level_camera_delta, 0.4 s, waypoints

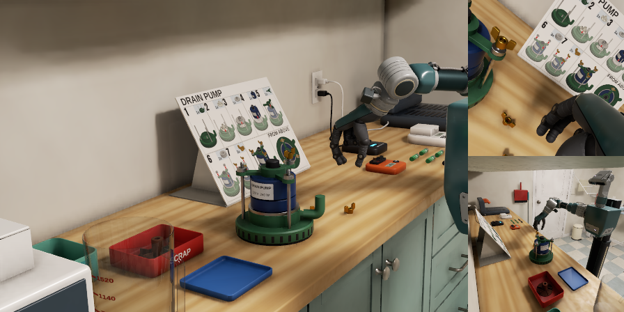R 257 391 1471, 0 100 0, -78 0 63, 28, tips 15 25 125, 24 69 126, 6 69 126, -10 40 65, -21 39 60. Camera 523, -1 25 97, 100 3 0

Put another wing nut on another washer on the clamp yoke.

R502584502500500500501t500499500i500500500m500500500r500500501l501500500
